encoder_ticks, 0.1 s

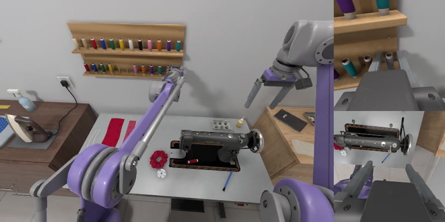R joints 18 15 56 3 82 -18, 443 -317 433, 0 0 -100, 0 -100 0, 80. L joints -16 27 89 -62 12 62, 763 -4 400, 97 -9 -24, -10 -100 0, 34. Torso joints 277. Camera 39 5 795, 69 5 -72, 7 -100 0
2254,2219,2685,2078,2982,1840,80,1865,2353,3062,1342,2186,2753,34,277

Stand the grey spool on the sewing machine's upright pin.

2254,2219,2685,2078,2982,1840,80,1865,2358,3089,1348,2186,2747,34,277
